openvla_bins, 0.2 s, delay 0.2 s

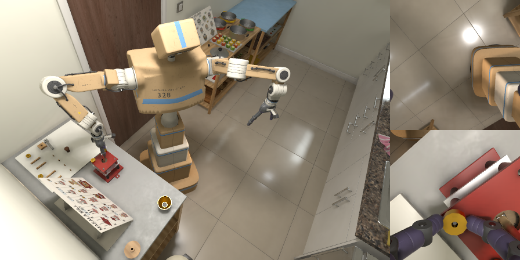R -544 121 1302, -10 60 79, 26 79 -56, 21, tips 0 -19 146, 0 18 147. L 370 -52 1225, -10 60 79, -93 22 -29, 126, tips 0 75 146, 0 -74 147. Base. Camera 1305, 10 -60 -79

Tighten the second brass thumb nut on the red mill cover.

128 128 128 126 133 136 11 128 128 128 128 128 128 128 128 128 128 128 128 255 128 128 128 128 128 128 128 128 128
